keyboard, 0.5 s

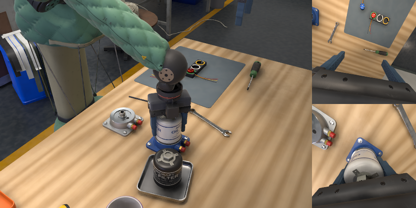R 33 564 620, 0 100 0, 98 0 21, 75. L 285 335 918, 0 100 0, 46 0 89, 110. Camera 624, 0 61 80, 100 1 0

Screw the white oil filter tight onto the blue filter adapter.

R> a1 s1 e48 x10
